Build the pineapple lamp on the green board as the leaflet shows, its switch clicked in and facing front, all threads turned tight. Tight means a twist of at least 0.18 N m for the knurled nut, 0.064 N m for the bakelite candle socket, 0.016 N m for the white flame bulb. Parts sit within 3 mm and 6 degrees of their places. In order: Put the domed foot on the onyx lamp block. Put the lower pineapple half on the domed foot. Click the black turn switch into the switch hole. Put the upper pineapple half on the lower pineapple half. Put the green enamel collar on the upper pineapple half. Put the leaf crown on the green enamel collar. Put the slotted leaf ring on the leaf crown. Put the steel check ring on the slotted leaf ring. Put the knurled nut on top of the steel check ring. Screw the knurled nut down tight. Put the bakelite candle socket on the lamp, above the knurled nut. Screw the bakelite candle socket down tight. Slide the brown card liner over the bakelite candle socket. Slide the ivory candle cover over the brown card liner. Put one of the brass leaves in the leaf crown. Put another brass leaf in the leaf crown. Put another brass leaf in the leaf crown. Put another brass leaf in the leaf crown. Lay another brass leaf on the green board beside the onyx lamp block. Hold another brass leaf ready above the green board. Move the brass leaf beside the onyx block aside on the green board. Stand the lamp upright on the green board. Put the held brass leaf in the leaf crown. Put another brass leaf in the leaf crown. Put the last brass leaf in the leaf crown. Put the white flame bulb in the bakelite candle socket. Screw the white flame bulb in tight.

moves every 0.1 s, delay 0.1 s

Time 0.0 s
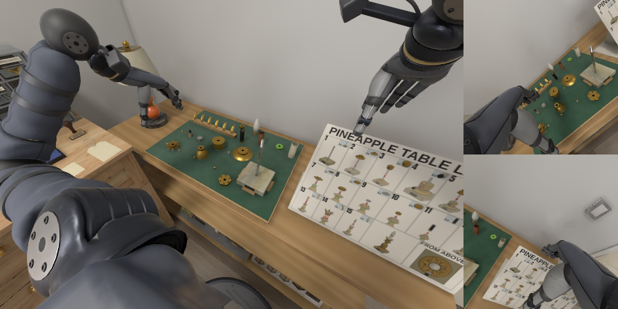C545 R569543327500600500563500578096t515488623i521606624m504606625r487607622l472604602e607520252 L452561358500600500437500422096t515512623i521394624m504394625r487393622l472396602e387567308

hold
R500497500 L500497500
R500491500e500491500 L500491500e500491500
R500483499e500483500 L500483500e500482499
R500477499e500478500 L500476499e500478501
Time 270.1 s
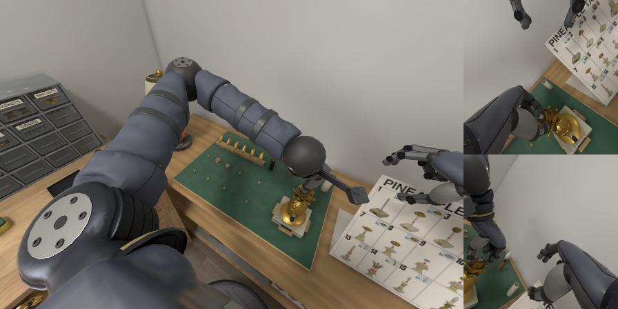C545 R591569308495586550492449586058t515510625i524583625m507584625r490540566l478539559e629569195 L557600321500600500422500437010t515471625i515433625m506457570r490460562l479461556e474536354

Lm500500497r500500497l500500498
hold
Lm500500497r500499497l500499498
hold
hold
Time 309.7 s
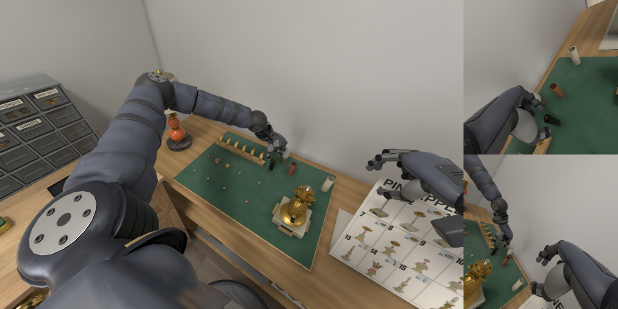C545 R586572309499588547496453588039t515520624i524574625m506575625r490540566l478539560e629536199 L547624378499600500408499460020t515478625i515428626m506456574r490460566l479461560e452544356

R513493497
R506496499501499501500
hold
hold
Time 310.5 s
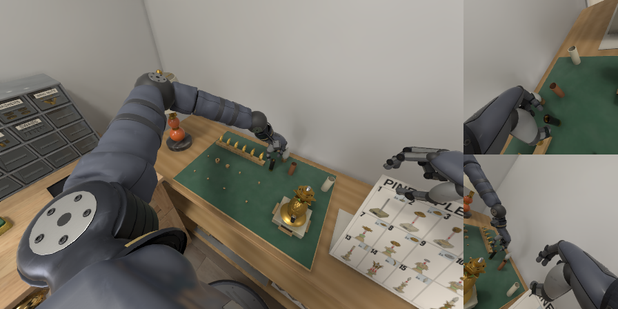C545 R591569308495586550491450586039t515520624i524574625m506575625r490540566l478539560e628536189 L547626378500600500408500460018t515476624i515431625m506456574r490460566l479461560e453544356

L500517500t500495499i500505499m500500499r500500499l500500499
L500514500t500502500i500497500m500500501r500500501l500500501
L500509500i500497500
L500504500t500503501
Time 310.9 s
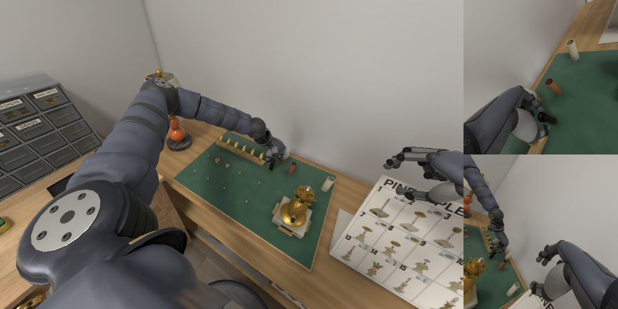C545 R591569308495586550491450586039t515520624i524574625m506575625r490540566l478539560e628536189 L547632378500600500408499460013t515473624i516433625m506456573r490460565l479461559e454547356

hold
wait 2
Lt500495500i500503500
Lt500488500i500510500
Li500510500
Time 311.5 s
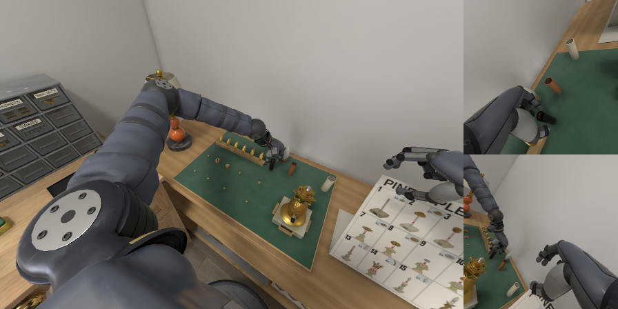C545 R591569308495586550491450586039t515520624i524574625m506575625r490540566l478539560e628536189 L547632378500600500408500460013t515473624i516433625m506456574r490460566l479461560e455548356

Lt500495500i500507500
Lt500498499i500503499
Lt501493497i501507497m500500498r500500498l500500498
Lt501488496i502510496m500500497r500500497l501500497
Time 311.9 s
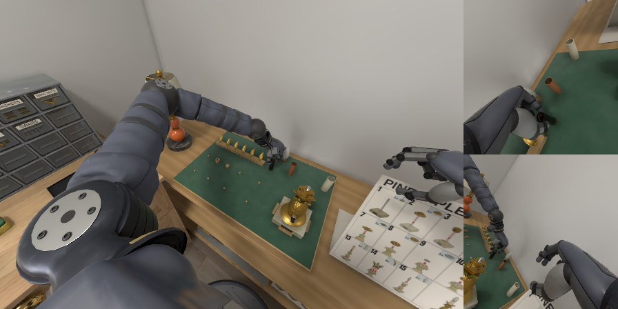C545 R591569308495586550491450586039t515520624i524574625m506575625r490540566l478539560e628536189 L547632378500600500408500460007t515469625i515437626m506456574r490460566l479461560e455548356

Lm500500497r500500497
Lt501488497i502511497m500500497r500500497l501499497
Lm500500497r500500497
Lm500500497r500500497l500500498
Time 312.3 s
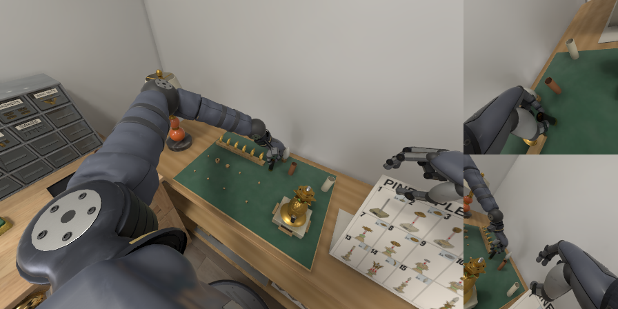C545 R591569308495586550491450586039t515520624i524574625m506575625r490540566l478539560e628536189 L547632378500600500408500460005t515467624i516438625m506456570r490460562l479460556e455548356

Lm500500497r500500497l500500498
L500498500
L500492500m500500497r500499497l500499498
L500483497e496489499
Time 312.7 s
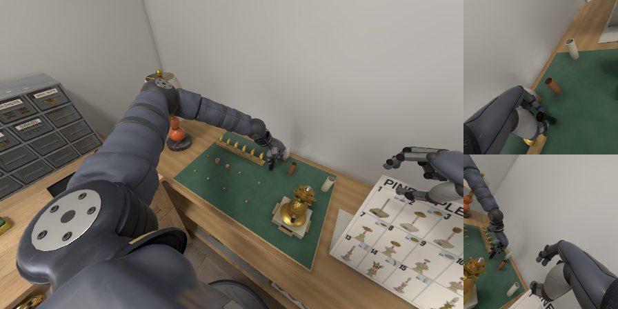C545 R591569308495586550491450586039t515520624i524574625m506575625r490540566l478539560e628536189 L547632378500600500408499460005t515467624i516437625m506456567r490460559l479460553e454548356

L502470487m500500497l500499498e493482498
L505459475e491478497
L506454464m500499498r499499499l500499499e493477496
L507453457
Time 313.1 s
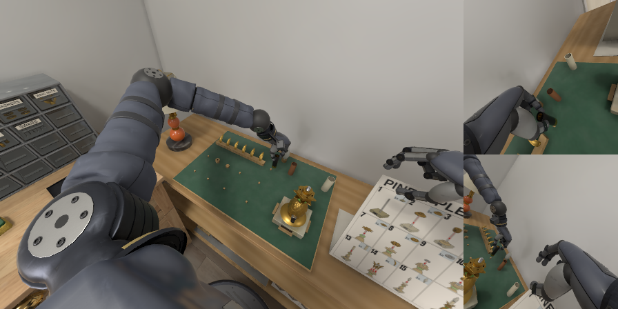C545 R591569308495586550491450586039t515520624i524574625m506575625r490540566l478539560e628536189 L548618371500600500408500460005t515467624i516437625m507456563r490459557l478459551e452541355

L508454453
L508455452t502489497r500498499
L508455452e509472494
L508455451
